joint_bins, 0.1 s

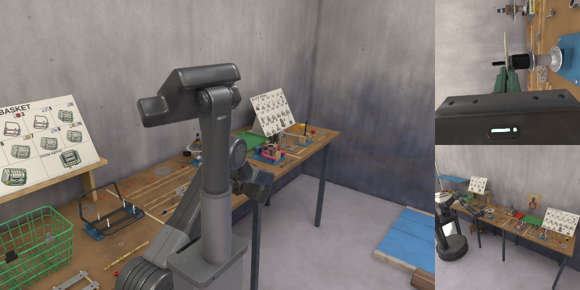R joints 84 63 56 99 74 149, 356 -660 142, 98 -20 0, 0 0 -100, 3. Torso joints 445. Base. Camera -473 342 812, 60 -70 -38, -76 -65 -1

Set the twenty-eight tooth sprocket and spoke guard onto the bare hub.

128 129 128 128 128 127 1 128 128 128 128
